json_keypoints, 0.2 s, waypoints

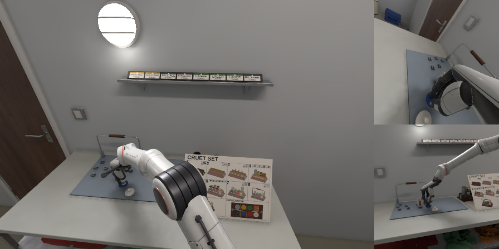R 626 578 69, 0 -1 -100, 66 75 -1, 4, tips 22 54 177, 34 77 178, 9 80 178, -14 60 80, -31 59 72. Base. Camera 32 167 784, 87 7 -49, 8 -100 0
{"arm": {"points": [626.4, 579.1, 189.0, 618.4, 569.2, 69.1, 633.8, 586.9, 68.9], "thumb": [21.6, 53.8, 176.7], "index": [33.6, 76.6, 177.9], "middle": [8.6, 80.5, 178.2], "ring": [-14.1, 60.3, 79.5], "little": [-31.1, 59.1, 72.4]}, "base": [0.0, 0.0, 0.000]}

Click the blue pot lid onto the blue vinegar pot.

{"arm": {"points": [639.0, 538.1, 199.6, 632.4, 529.1, 79.7, 644.9, 544.7, 79.5], "thumb": [21.6, 62.7, 173.7], "index": [32.7, 72.8, 176.6], "middle": [8.3, 74.9, 175.9], "ring": [-14.4, 60.5, 79.0], "little": [-30.5, 59.0, 72.4]}, "base": [0.0, 0.1, 0.000]}
